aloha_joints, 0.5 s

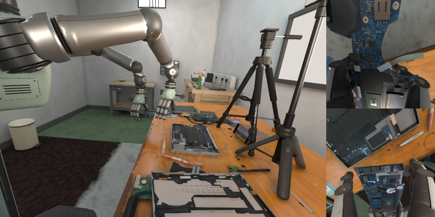R joints 110 14 -130 68 -66 34 -54, 642 -163 884, -5 1 -100, -95 -31 5, 126, tips 0 -76 145, 23 74 147, 0 74 146, -23 74 147. L joints 103 9 -121 79 -56 24 -1, 574 7 824, -7 -16 -98, 96 25 -11, 54, tips 0 34 142, 23 -39 145, 0 -37 144, -23 -36 144. Torso joints 660. Camera 90 -750 1148, 63 72 -28, 76 -65 5
[1.799, 0.156, -2.107, 1.381, -0.974, 0.423, -0.024, 0.43, 0.000, 0.034, 0.142, 0.023, -0.039, 0.145, 0.000, -0.037, 0.144, -0.023, -0.036, 0.144, 1.927, 0.237, -2.269, 1.190, -1.145, 0.586, -0.947, 1.00, 0.000, -0.076, 0.145, 0.023, 0.074, 0.147, 0.000, 0.074, 0.146, -0.023, 0.074, 0.147, 0.660]

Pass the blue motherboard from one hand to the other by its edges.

[1.799, 0.159, -2.106, 1.385, -0.971, 0.420, -0.024, 0.30, 0.000, 0.015, 0.140, 0.023, -0.024, 0.144, 0.000, -0.020, 0.143, -0.023, -0.018, 0.143, 1.850, 0.253, -2.215, 1.175, -1.158, 0.507, -0.962, 1.00, 0.000, -0.076, 0.145, 0.023, 0.074, 0.147, 0.000, 0.074, 0.146, -0.023, 0.074, 0.147, 0.660]
